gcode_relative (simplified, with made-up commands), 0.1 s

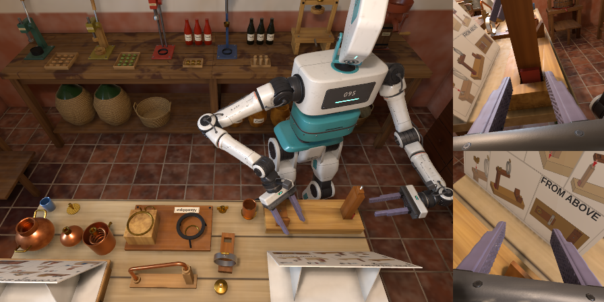R 462 -302 146, 56 34 -76, 37 -92 -14, 70. L 451 67 101, -21 -95 -25, -98 22 -2, 52. Base. Camera 882 -649 1113, -65 15 -75, 23 97 -1

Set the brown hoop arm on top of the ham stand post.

T1 G91 G1 X-1.0 Y-22.8 Z1.8 A-1.8 B1.7 C-2.9 S70.4
T2 G91 G1 X-0.1 Y2.5 Z1.1 A0.2 B-0.3 C0.3 S51.7
